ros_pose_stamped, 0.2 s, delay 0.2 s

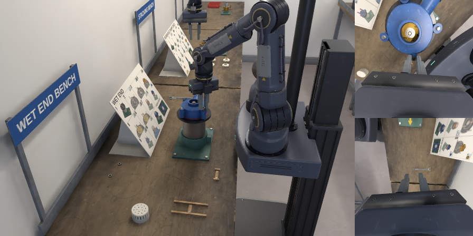R 402 -307 402, 0 0 -100, 99 15 0, 25. L 316 46 226, 0 0 -100, -85 -53 0, 12. Base. Camera 181 1218 888, 18 -84 -52, -98 -19 -3
right_pose: {position: {x: 0.4017, y: -0.3072, z: 0.4016}, orientation: {x: -0.650, y: -0.760, z: -0.001, w: 0.003}}
right_gripper: {position: 0.0249}
left_pose: {position: {x: 0.3156, y: 0.0463, z: 0.2259}, orientation: {x: 0.875, y: -0.483, z: -0.001, w: 0.000}}
left_gripper: {position: 0.0123}
base: {forward: 0.0000, left: 0.0000, turn_left: 0.000}

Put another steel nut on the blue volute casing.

right_pose: {position: {x: 0.4021, y: -0.3070, z: 0.4016}, orientation: {x: -0.650, y: -0.760, z: 0.000, w: 0.003}}
left_pose: {position: {x: 0.3161, y: 0.0464, z: 0.2253}, orientation: {x: 0.547, y: -0.837, z: -0.001, w: -0.001}}
left_gripper: {position: 0.0091}
base: {forward: -0.0001, left: 0.0001, turn_left: 0.000}
